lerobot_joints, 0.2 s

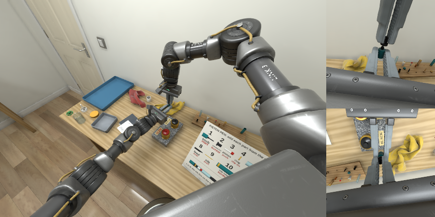R joints 102 23 -120 81 -66 14 -161, 598 -240 233, 0 0 -100, 77 63 0, 8. L joints 39 -7 -60 55 -8 11 -152, 598 -237 194, 43 -90 0, -90 -43 0, 12. Torso joints 875. Base. Head -20 48. Camera 124 -27 749, 63 -23 -74, -34 -94 0
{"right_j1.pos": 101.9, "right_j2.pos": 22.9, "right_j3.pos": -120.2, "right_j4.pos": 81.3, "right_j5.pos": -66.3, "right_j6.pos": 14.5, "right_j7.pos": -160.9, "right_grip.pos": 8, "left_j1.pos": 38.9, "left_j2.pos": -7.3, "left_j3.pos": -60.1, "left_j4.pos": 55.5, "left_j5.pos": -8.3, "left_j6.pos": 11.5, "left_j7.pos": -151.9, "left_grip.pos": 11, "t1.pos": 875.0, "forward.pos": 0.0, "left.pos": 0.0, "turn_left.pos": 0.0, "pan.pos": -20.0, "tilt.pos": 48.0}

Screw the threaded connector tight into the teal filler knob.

{"right_j1.pos": 101.9, "right_j2.pos": 22.7, "right_j3.pos": -121.1, "right_j4.pos": 81.2, "right_j5.pos": -65.3, "right_j6.pos": 14.7, "right_j7.pos": -165.6, "right_grip.pos": 0, "left_j1.pos": 38.9, "left_j2.pos": -7.2, "left_j3.pos": -60.1, "left_j4.pos": 55.5, "left_j5.pos": -8.3, "left_j6.pos": 11.5, "left_j7.pos": -151.9, "left_grip.pos": 0, "t1.pos": 875.1, "forward.pos": 0.1, "left.pos": 0.0, "turn_left.pos": 0.0, "pan.pos": -19.9, "tilt.pos": 48.0}
